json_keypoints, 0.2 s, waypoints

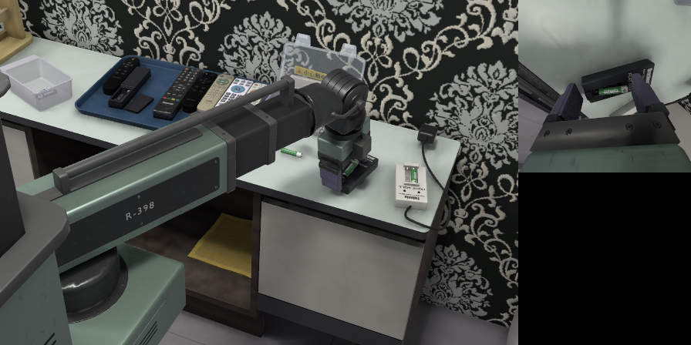R 558 -245 35, 20 -5 -98, 95 -23 20, 79. Camera -529 -518 869, 73 30 -61, 40 -92 3
{"arm": {"points": [534.6, -239.4, 152.9, 511.4, -234.1, 25.3, 605.3, -256.8, 45.5]}}

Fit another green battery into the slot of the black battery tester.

{"arm": {"points": [534.6, -239.4, 152.9, 523.3, -236.9, 27.9, 593.4, -253.9, 42.9]}}
